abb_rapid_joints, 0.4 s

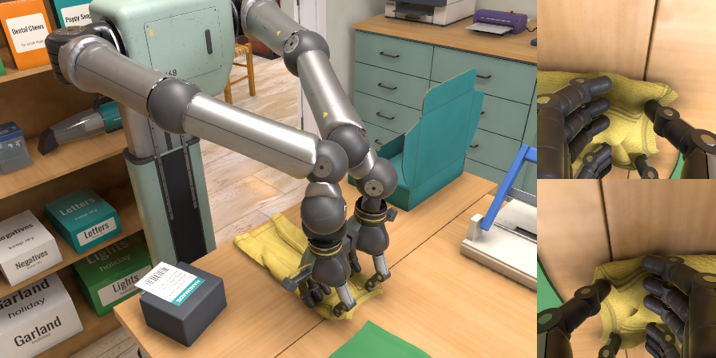R joints 87 -2 -116 30 -72 26 -54, 678 -87 20, -4 9 -100, -100 0 4, 31, tips 0 -25 144, 23 23 146, 0 24 146, -23 24 146. L joints 89 -14 -139 29 -56 46 -33, 675 8 21, -5 -9 -100, 100 0 -5, 33, tips 0 26 145, 23 -23 146, 0 -24 146, -23 -24 147. Torso joints 791. Base. Camera 1127 -559 706, -67 52 -52, 65 76 -7
T_ROB_R: MoveAbsJ [86.6,-1.8,-115.7,30.0,-72.2,25.6,-53.7], vmax, fine, tool0;
T_ROB_R: g_MoveTo 30.9;
T_ROB_R: Set_thumb [0.0,-24.8,144.1];
T_ROB_R: Set_index [23.0,23.4,145.9];
T_ROB_R: Set_middle [0.0,23.7,146.1];
T_ROB_R: Set_ring [-23.0,23.9,146.1];
T_ROB_L: MoveAbsJ [89.4,-13.8,-139.5,29.1,-56.3,46.0,-32.7], vmax, fine, tool0;
T_ROB_L: g_MoveTo 32.7;
T_ROB_L: Set_thumb [0.0,26.5,144.8];
T_ROB_L: Set_index [23.0,-22.8,145.7];
T_ROB_L: Set_middle [0.0,-24.0,146.2];
T_ROB_L: Set_ring [-23.0,-23.7,146.6];
Set_torso [791.0];
Set_base [0.0,0.0,0.0];

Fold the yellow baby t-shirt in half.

T_ROB_R: MoveAbsJ [86.4,0.0,-113.6,33.2,-72.1,22.9,-52.8], vmax, fine, tool0;
T_ROB_R: g_MoveTo 5.0;
T_ROB_R: Set_thumb [0.0,-8.7,140.0];
T_ROB_R: Set_index [23.0,14.9,144.4];
T_ROB_R: Set_middle [0.0,13.6,143.8];
T_ROB_R: Set_ring [-23.0,13.7,143.7];
T_ROB_L: MoveAbsJ [89.7,-12.5,-136.9,31.4,-57.0,43.3,-33.1], vmax, fine, tool0;
T_ROB_L: g_MoveTo 5.5;
T_ROB_L: Set_thumb [0.0,9.0,139.1];
T_ROB_L: Set_index [23.0,-14.5,144.2];
T_ROB_L: Set_middle [0.0,-13.5,143.9];
T_ROB_L: Set_ring [-23.0,-13.5,143.9];
Set_base [-0.1,0.0,0.0];
